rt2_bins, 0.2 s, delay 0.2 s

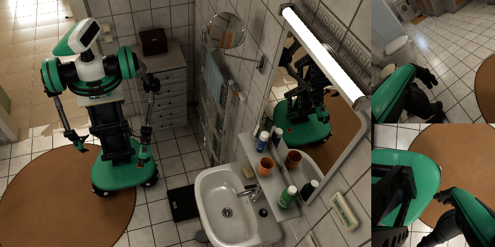R -17 -195 599, -58 45 -68, 62 -29 -73, 96, tips 15 -12 123, 21 106 124, 4 106 125, -13 107 122, -28 104 102. L 369 180 798, -4 -21 -98, -98 19 0, 35, tips 15 -22 124, 24 -72 125, 6 -73 126, -10 -40 66, -22 -39 60. Camera 1421 237 2510, -59 14 -79, 25 97 -2

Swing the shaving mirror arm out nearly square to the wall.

0 128 128 128 128 128 128 0 128 128 128 128 128 128 128 128 128 128 128 128 128 128 128 150 126 159 140 108 112 160 128 128 128 128 128 128 128 128 128 128 128 128 128 128 128
